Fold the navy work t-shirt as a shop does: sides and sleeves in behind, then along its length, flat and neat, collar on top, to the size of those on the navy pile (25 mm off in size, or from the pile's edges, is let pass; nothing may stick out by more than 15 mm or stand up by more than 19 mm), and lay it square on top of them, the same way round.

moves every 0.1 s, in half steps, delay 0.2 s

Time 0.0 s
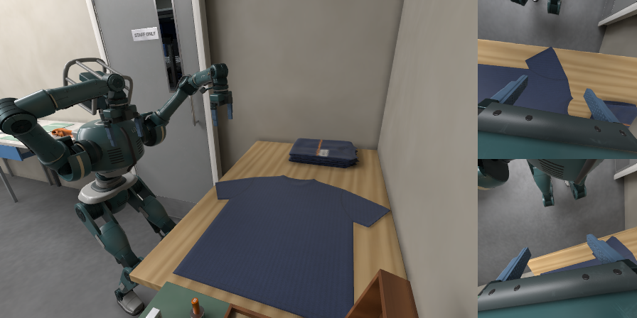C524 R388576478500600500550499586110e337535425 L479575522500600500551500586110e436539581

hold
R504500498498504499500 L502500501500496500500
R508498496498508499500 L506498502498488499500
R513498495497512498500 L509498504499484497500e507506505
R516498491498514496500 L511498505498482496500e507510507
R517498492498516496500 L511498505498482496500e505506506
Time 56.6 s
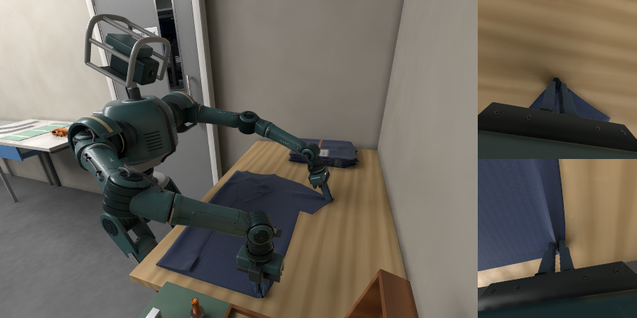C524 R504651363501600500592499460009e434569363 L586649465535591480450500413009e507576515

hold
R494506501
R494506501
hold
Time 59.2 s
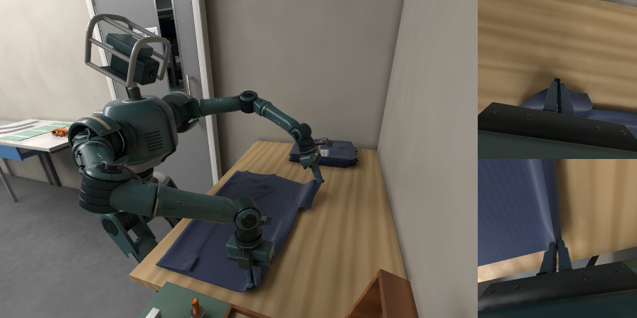C524 R500642365507600497591492460006e426561357 L575627470535592480449500414004e509554536

R491488503499500494500 L471472514
R492490504499500494500 L469472513501502503500
R492490504498500496500 L469474513
R491490503498500496500 L468474512
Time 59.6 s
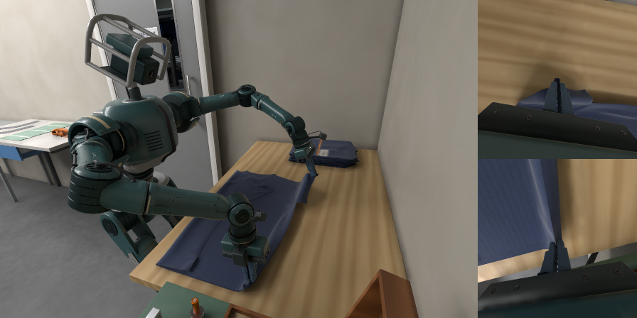C524 R498640366511599496591488461004e422559355 L568620473534592480448500415004e507549543

R489490505497500493500 L467474513500502500500
R489490505497500493500 L465476515
R489492505496500495500 L465478515501502503500
R489492505496500495500 L465478515
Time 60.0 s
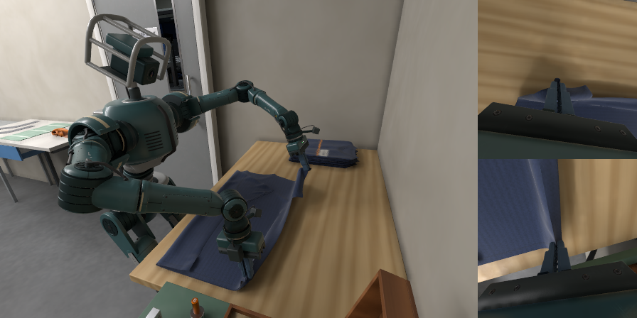C524 R496638367515599494591484461004e419557354 L562615475533592479447500415004e505545550

R489492505497500493500 L465480515502502501500
R489492505499500494500 L465482515500502500500
R489494505497500493500 L463484516499502502500
R489496505497500493500 L463486516501502503500
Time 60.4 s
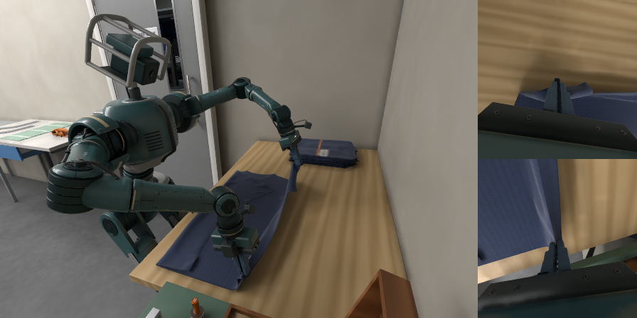C524 R494636368519598492590479461004e415556352 L554611479533592480446501416004e502543556

R489496505497500493500 L463488516502502501500
R491496503497500493500 L463490516502502501500
R489496505497500493500 L463494516e486492524
R489498505497500493500e486494495 L463498516499502502500e485492526
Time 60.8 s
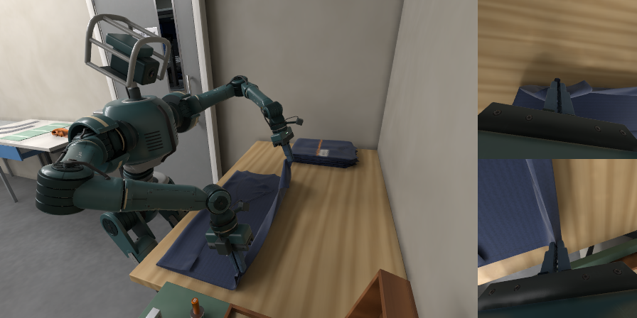C524 R491635369523597490589475462004e412556351 L546608482532592479445500417004e500542562

R488502504497500493500 L463504516
R489504505497500493500 L463508516502502501500
R489504505497500493500 L461512517502504501500
R489506505496500495500 L463512516
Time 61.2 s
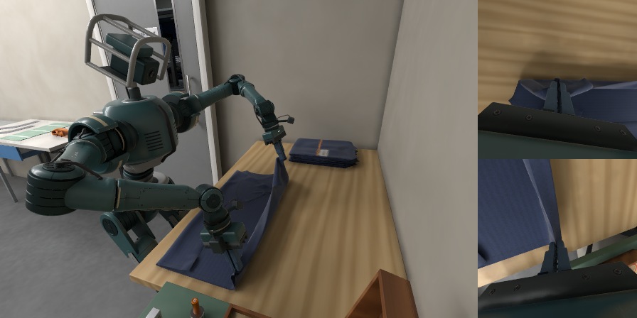C524 R489635370529595488587469462004e409555350 L537608486531593479443500418004e497541567

R489506505496500495500 L463514516501502503500
R489506505497500493500 L463516516
R488506504497500493500 L464518517502502501500
R489506505497500493500 L464518517
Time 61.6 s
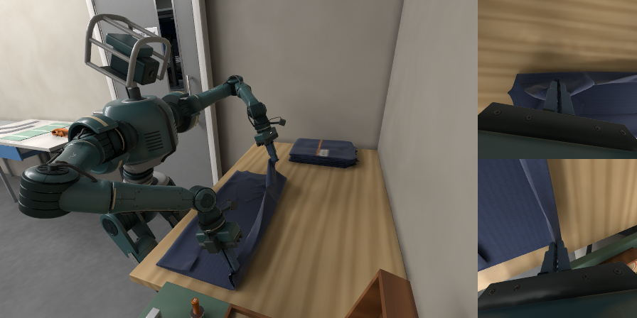C524 R487636371532594486586465463004e406556349 L531611489530593479442500419004e494543571

R491506506497500493500 L465520515502502501500
R489506505499500494500 L467520513e491524523
R489506505499500494500 L465522515501502503500e491526520
R491508503497500493500 L467522513
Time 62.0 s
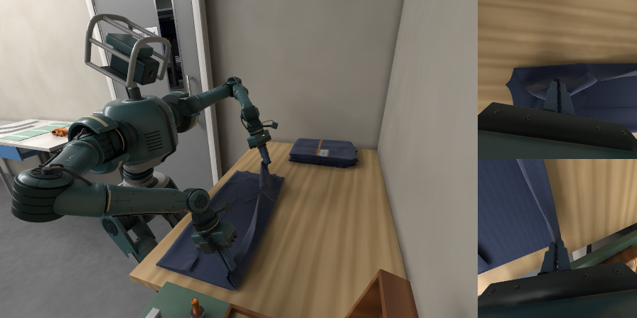C524 R484638372537592484584460464004e403557348 L522615492529593479441501419004e492546575

R491508503496500495500 L467522513500502500500
R491508503496500495500 L468522515500502500500
R491506506499500494500 L469522513
R492508504499500494500 L470524511501502503500
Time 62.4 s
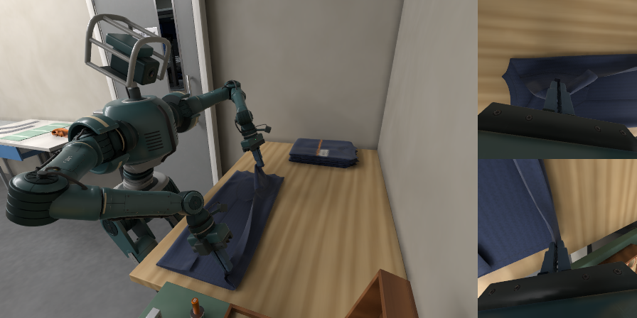C524 R482639373540590483583456465004e401559348 L515620495528593479440500420004e490550579

R492508504498500496500 L470524511e492526512
R491508503498500496500 L472524512e491526513
R492508502498500496500 L474524513500502500500e490520510
R493508503499500494500 L475524512e493510507
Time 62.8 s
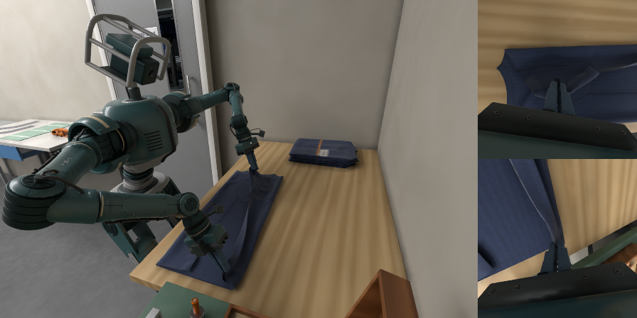C524 R481640374543588482581453465004e399561348 L510624497527594479439500421004e488554582

R493508503499500494500 L476526510
R493508503498502496500 L477526509
R493510503498500496500 L479528510502502501500
R495508504498500496500 L479528510e494526508
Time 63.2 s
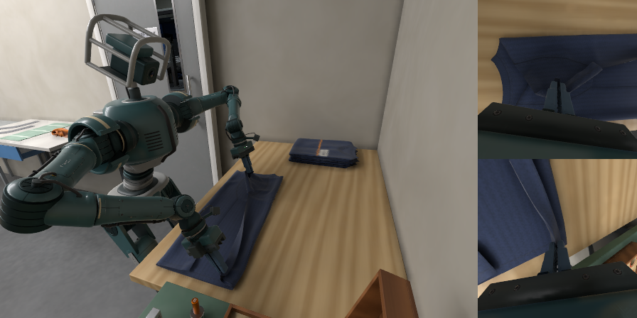C524 R479642374546587480579450465004e398562347 L504630500527594479438500421004e487557584

R495508504498500496500 L480530508e495526507
R494512501 L482540509
R494516501499500497500 L485546507
L489534505
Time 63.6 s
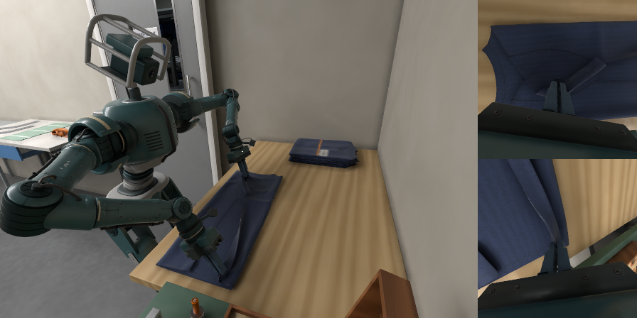C524 R478644375548585479578448466004e397563347 L501636501527594479438500422004e487561584

hold
R500500500
hold
hold
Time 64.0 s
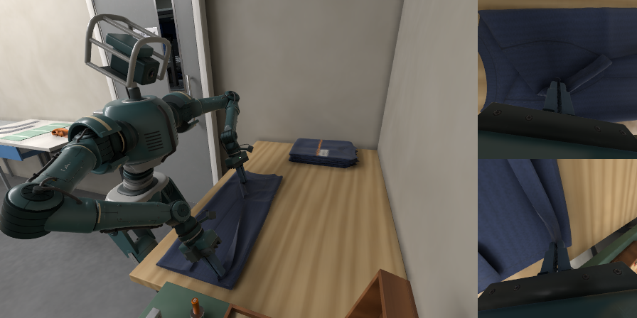C524 R477646375549585479578447466004e397564347 L499642502527594479438500422004e487563584

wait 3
L513488495
L524474490
L532464485
L539460483
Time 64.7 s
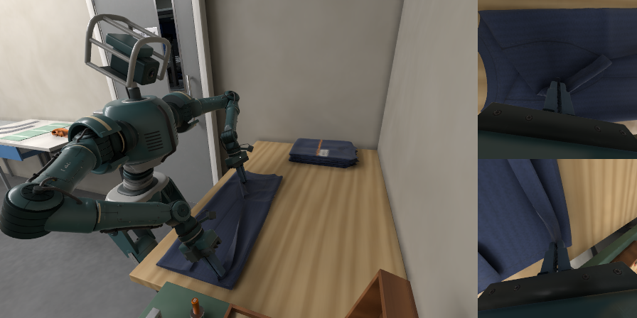C524 R477646375549585479578447466004e397564347 L501640502527594479438500422004e487562584

L544454482
L546452478
L550448476
L553448476
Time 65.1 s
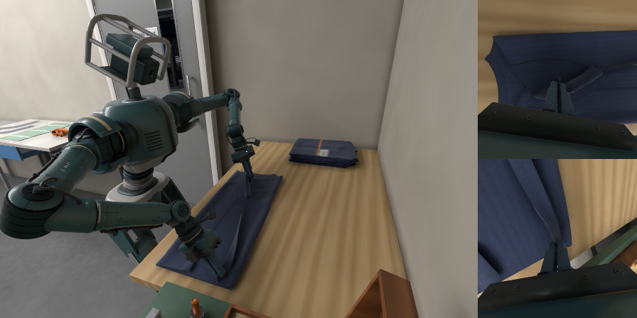C524 R477646375549585479578447466004e397564347 L509631498527594479438500422004e489558581

L555450477
L557452476
L556454475
L553456476e516476472
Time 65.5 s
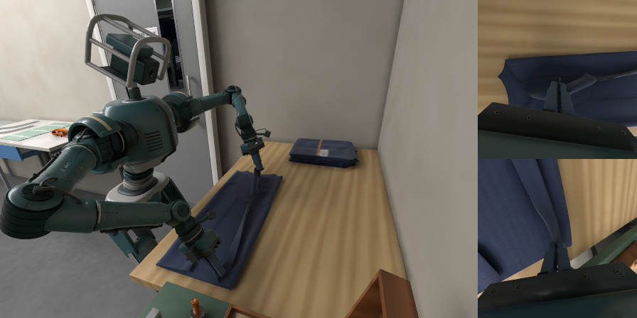C524 R477646375549585479578447466004e397564347 L520620493526594479438500422004e493554577

L552462477e515476474
L551464479
L544470482
L540474484
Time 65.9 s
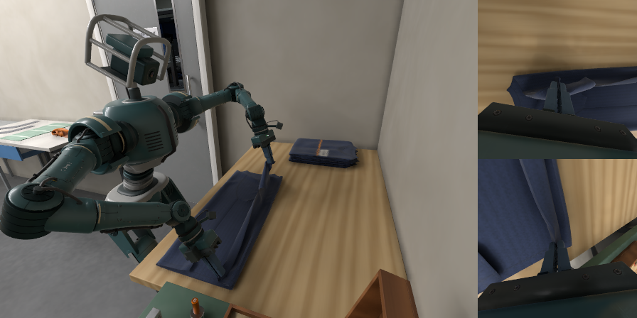C524 R477646375549585479578447466004e397564347 L531611488526594479438500422004e496550571

L535478485
L528482488
L508494496
L492508504
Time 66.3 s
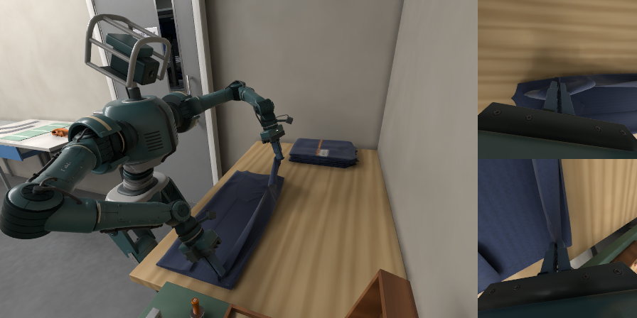C524 R477646375549585479578447466004e397564347 L539606485526594479438500422004e499548566

L480518511
L475522512
L472522512
L470524511
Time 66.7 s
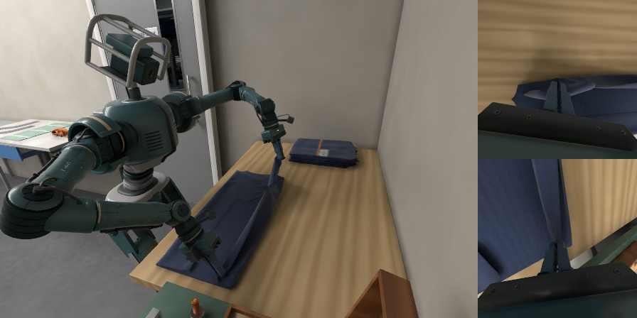C524 R477646375549585479578447466004e397564347 L536608486526594479438500422004e498549569

L469528513
L465532515
L464534517
L463534516e488508521
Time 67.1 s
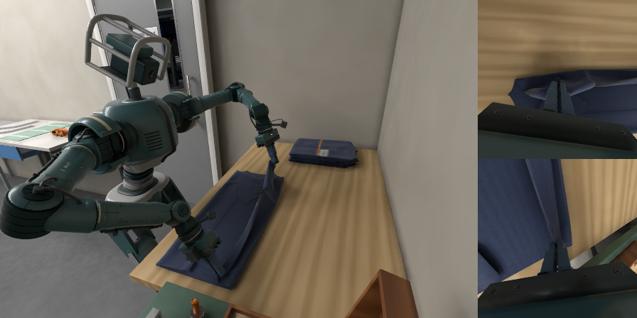C524 R477646375549585479578447466004e397564347 L531613488527594479438500422004e496552572

L461536517e489506516
L461538517
L461542517
L463542516
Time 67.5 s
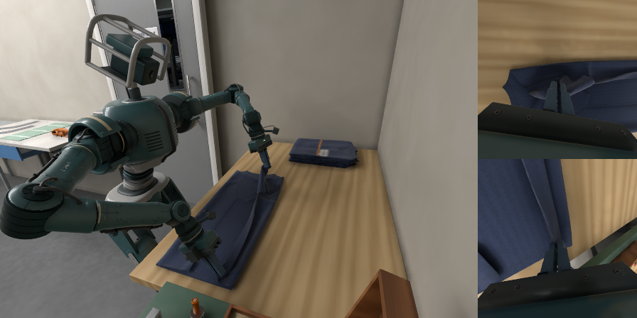C524 R477646375549585479578447466004e397564347 L522622492527594479438500422004e493554576

L463542516
L464542514
L465540515
L470538516
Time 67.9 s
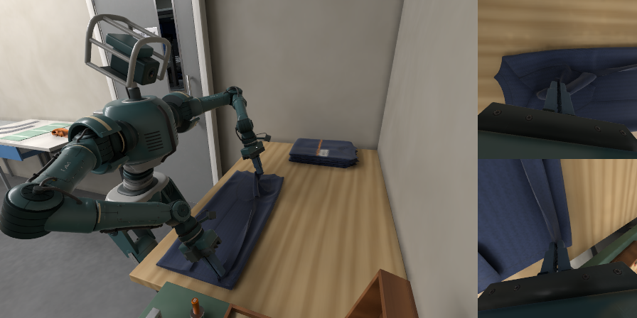C524 R477646375549585479578447466004e397564347 L515630495527594479438500422004e492558579

L472534512
L476532510
L479528510
L482524509
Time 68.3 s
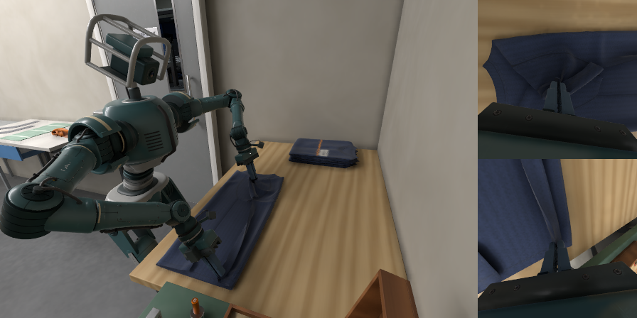C524 R477646375549585479578447466004e397564347 L509638498527594479438500422004e490561581

L487514505
hold
hold
hold
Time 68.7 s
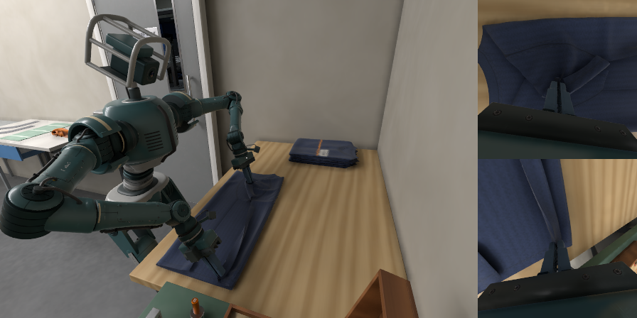C524 R477646375549585479578447466004e397564347 L506642499527594479438500422004e490563581

hold
R500500500501500503500 L503500499500500500506
R500500500501500506510 L503502499500500500514
R501500498501500506505 L503502499
R500500500503500507500 L501502498500502500509
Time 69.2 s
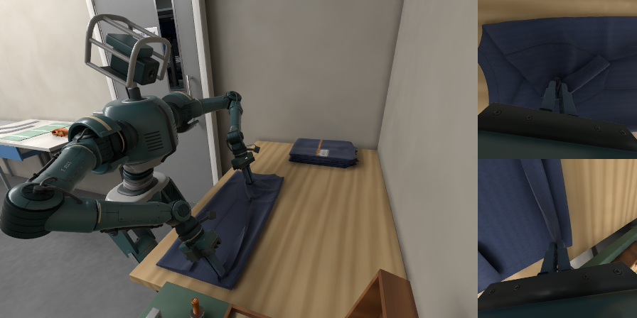C524 R477646375547586480579449466011e398564347 L506642499527594479438500422018e490563581

R500500500503500507500 L502502497
R502498501503500507507e512488501 L504502498500500500509
R500500500503500507500
R500500500504500508500 L500502500
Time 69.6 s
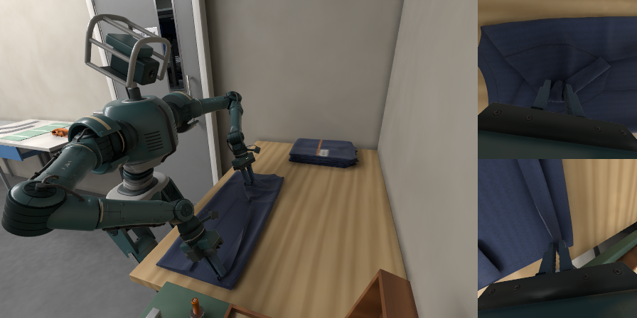C524 R478646375543588481581453465012e399562348 L507642499527594479437500422036e490563581

R493504503506500512500 L492504504502500504500
R487504508509500518500 L483506508507500507500
R484506509510500524500 L479506510508500510500
R484504509510500524500 L479506510508500510500e508492491
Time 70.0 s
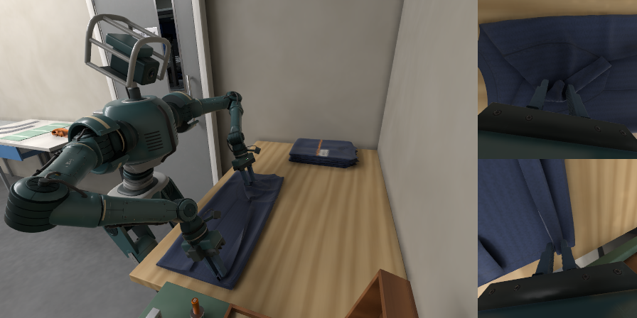C524 R476647376533594486586465463015e401561348 L505643500523595482437500422036e491563580

R484504509510500524500 L479506510508500510500
R483506510509500523500 L477506509509500511500
R484504509506500516500 L476506510509498511500
R483502508503500509500 L478502511508498510500
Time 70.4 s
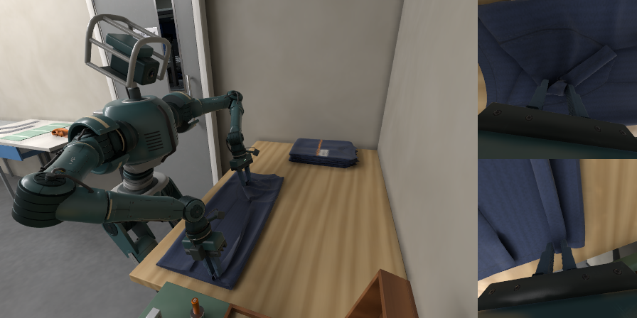C524 R473647378518598492590480461015e405559349 L501644502517598486437500422036e492562579

R483500508504500505500 L478500511508498510500
R482500509504500505500 L478500511508498510500
R482500509503500507500 L479500510508496510500
R482500509501500506500 L478500511509496511500
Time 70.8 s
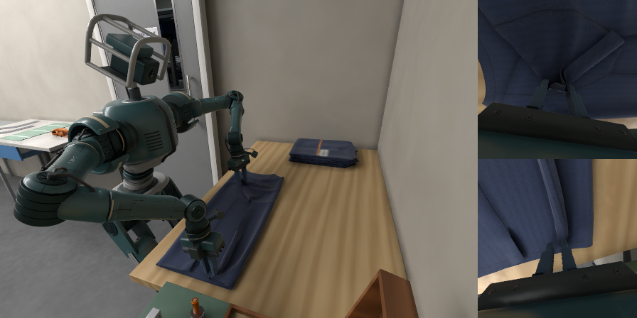C524 R469648380513599495591486461015e404559349 L496645504510599492439500421036e492562578

R483500508501500506500 L478500511508498513500
R483502508503500507500e500492500 L478502511508498510500
R483500508 L478502511508496510500
R483500510502500504500 L478502511508496510500
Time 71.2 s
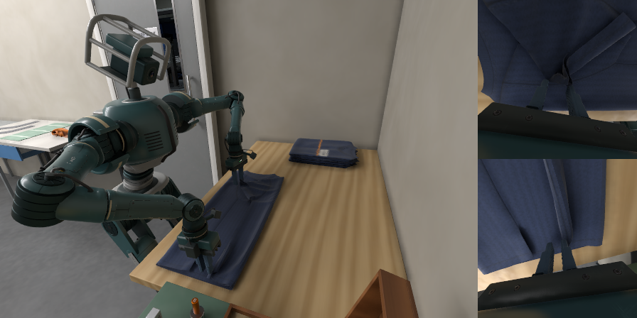C524 R465648382508600497591491460015e404559349 L491645507501600499441500419036e493562577

R482500509503500507500 L478500511508496510500
R483502508503500507500 L478500511508498510500
R483500508503500507500 L478500511508498513500
R482500509 L478500511508498513500
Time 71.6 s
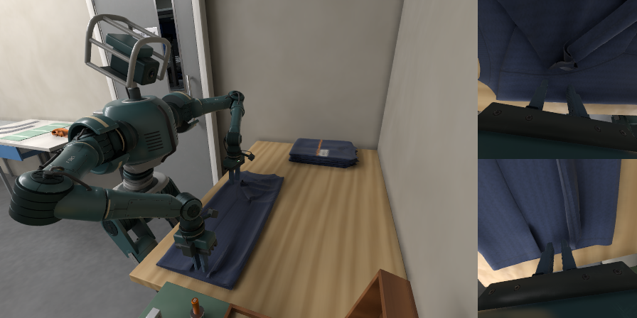C524 R462648383505600498592495460015e403558348 L487645509495600503443500418036e494562576

R483500510502500504500 L478500511508496510500
R484498509503500507500 L479498510506496509500e506496495
R494486508 L493486500504498505500
R506470512 L509470487
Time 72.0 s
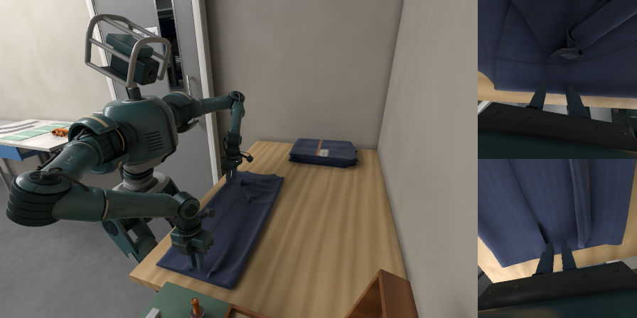C524 R458647385500600500592500460015e402558348 L481645511486599509445500417036e494562576

R515456517 L519456476499500497500
R517448521 L522448471496500495500
R519442522 L523442470496500495500
R520438524 L526440469496500495500
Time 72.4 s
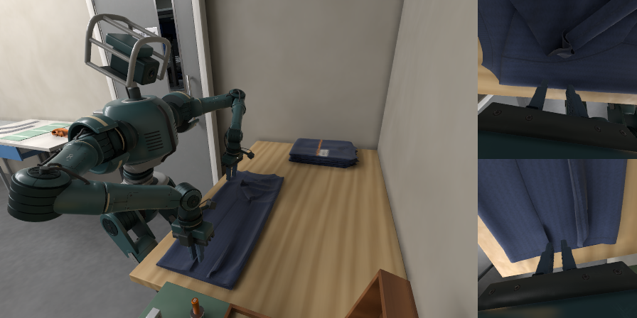C524 R460639388500600500592500460015e404555349 L485637507488599508445500417036e495558574

R519440522 L526442469496500495500
R517446521e516470509 L523444470498500496500e509470484
R516452519 L520452475498500496500e506472480
R513462513 L516462480
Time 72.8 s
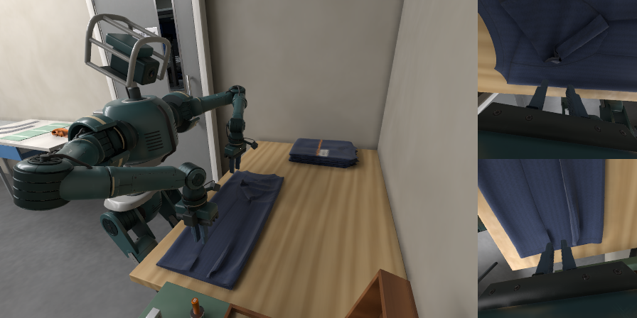C524 R464627393500600500592500460015e407550350 L490624501491599506445500417036e497553571

R507478507 L510478490
L503492495
hold
hold
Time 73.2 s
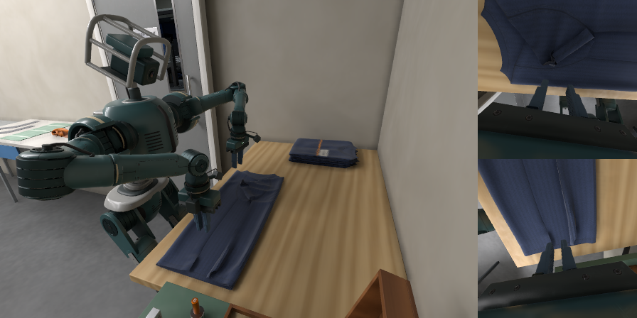C524 R466622395500600500592500460015e408547351 L492619498492600505445500417036e497550569

R504504498500508500503 L506504499498496499503
R508508496500516500507 L509508497499490497507
R509510494500522500500 L512512496501486498500
R510512492500524500505 L513512495501484498504
R513512492500526500500 L513512495499482497500
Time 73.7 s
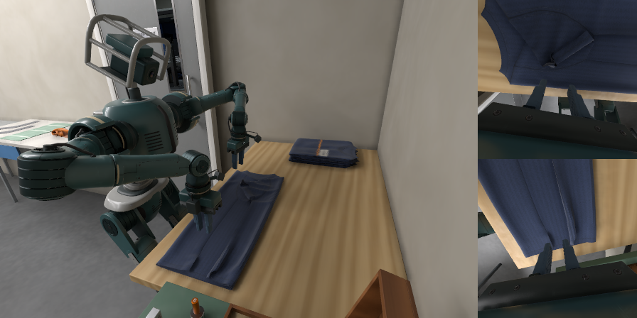C524 R467623395500600500588500453022e409548351 L493620498493600504449500414043e498551569

R516512491500530500505 L515514493499480497505
R516514491500534500500 L517516492499480497500
R514516490500536500506 L520516492499478497506
R514516490500536500500e514502505 L520518492499476497500
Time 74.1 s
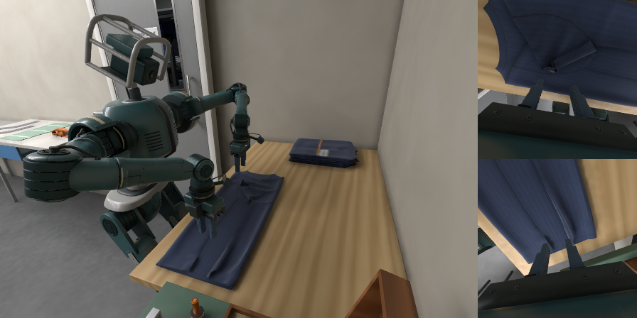C524 R470626393500600500575500434032e411549352 L497623496494600503462501407052e499552568

R517516490498538499507e512500504 L520518492499476497505
R518518491498538499500e512502504 L520518492499476497500
R518518488500540500506 L520518492499476497506
R518516488500540500500 L520518492499474497500
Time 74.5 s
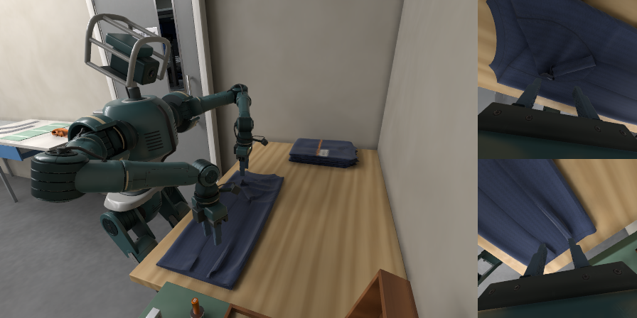C524 R474629390500600499554500416045e414550352 L501627494495600502479501402063e500553566

R518516488500540500506 L522518493499474497506
R517518490500540500500 L522520493499474497500
R517518490500538500506 L521518490499476497505
R517516490500536500500 L520516492499476497500
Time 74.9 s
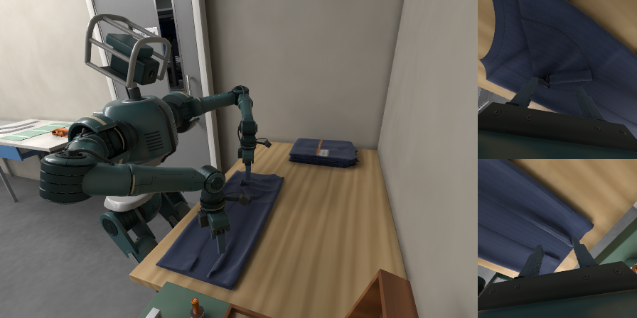C524 R477632388500600500530500405057e416552353 L505630493496600501496501400075e501555564

R517514490500536500505 L520516492499478497504
R516514491500534500500 L517516492499480497500e505502489
R513514492498532499504 L517514492499480497504e505498489
R513514492498528499500 L516512494501482498500
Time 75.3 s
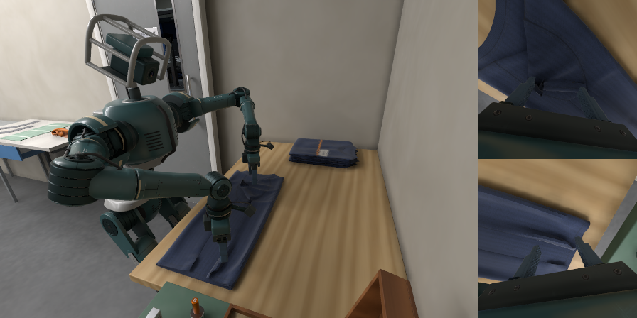C524 R481636386499600500501500400068e419554354 L509634491498600500514500401084e502556562

R512512494500526500503 L513512495501484498500
R510510492500522500500 L511512495499486497500
R509510494500518500500 L509510497499488497500
R504516498500510500500 L506516499500492500500
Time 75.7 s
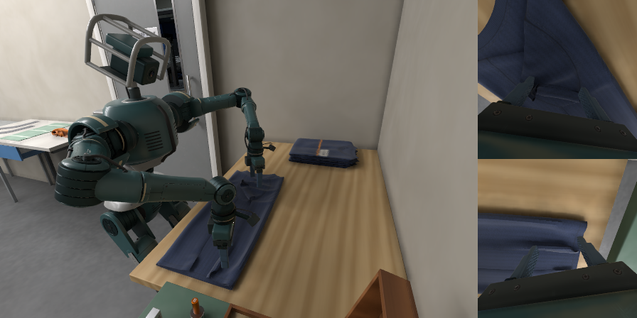C524 R483639384500600500482500402075e421555355 L512637490499600500526500404088e503557560

R503524499e509506504 L503524499500496500503
R500532500e509508504 L500532500
R500536500 L498536499
R498534499 L500536500
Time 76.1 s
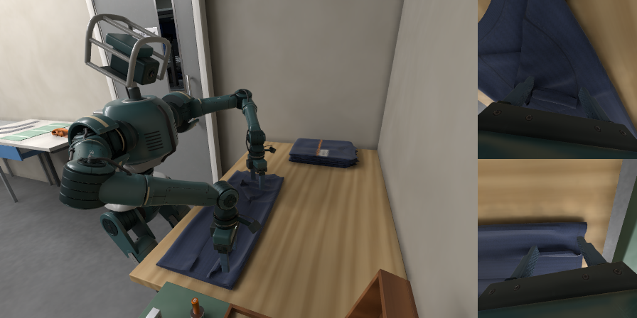C524 R484643384500600500477500403075e423557356 L513642489500600500530500405091e504559559

R500528500 L497528501
R496516502 L492516502
R492506504 L487506501
R489500505 L483500500500500500497
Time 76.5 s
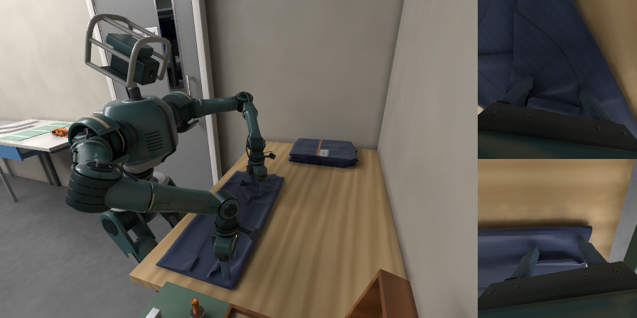C524 R484649384499600500477500403075e424560356 L513647489500600500530500405091e504562557

R488500504 L479500502500500500509
R487500505 L474500502
R485500507 L473500501
R484500506 L471500500
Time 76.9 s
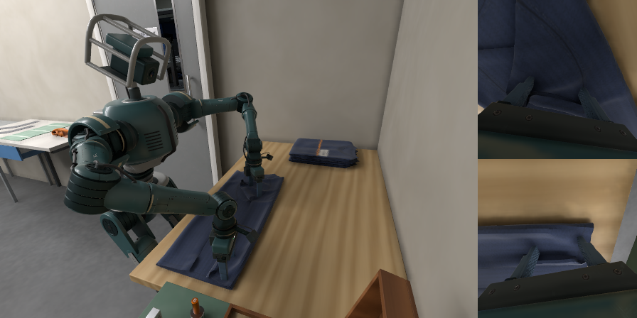C524 R482649385500600500477500403075e422559355 L509648490500600500530500405090e504562558

R483500508 L470500501
R482500509 L467500502
R482500509 L467500502e501496498
R481500506 L466500501
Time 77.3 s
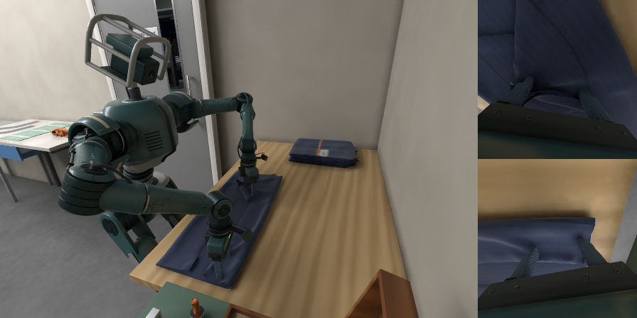C524 R478649386500600500477500403075e420559354 L503648490500600500530500405090e504562559

R480500508 L464500499
R480500508 L463500501
R482500509 L464500502
R482500509 L467500502
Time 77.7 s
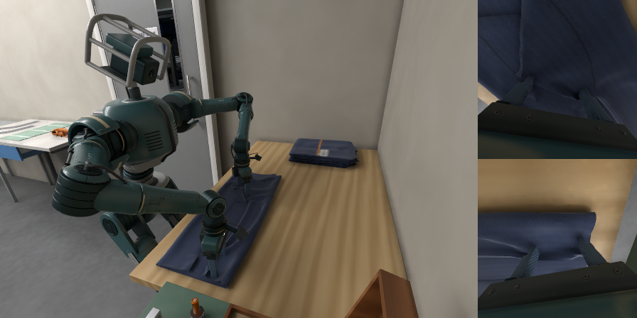C524 R474649388500600500477500403075e418559353 L495648490500600500530500405090e504562558

R480500508 L466500501
R480500508 L466500501
R483502508 L468500500
R484502506 L470500501
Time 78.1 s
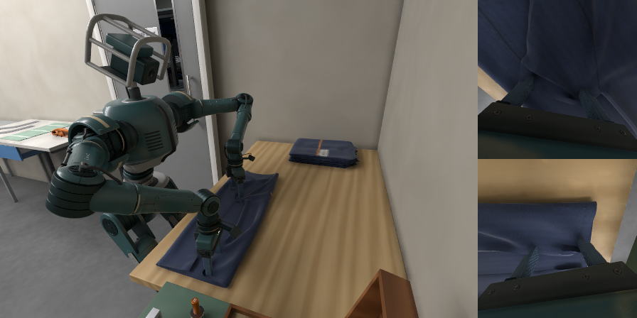C524 R470649390500600500477500403075e416559352 L488648490500600500530500405090e504563557

R484500506500502500500 L473500501e504498491
R485500507e492496497 L474500502
R488500506e500490500 L478500500
R489500505e500492500 L482500502
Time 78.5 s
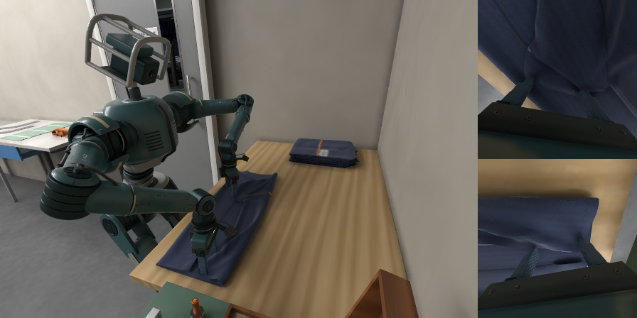C524 R467649391500600500477500403075e414559352 L482648490500600500530500405090e505564556

R489498505500498500497e492500497 L486498500500502500497
R494486505500494500500e492494497 L497486498500506500500
R500466507500488500497 L512466494500510500496
R502452511500484500500 L522450489500512500500
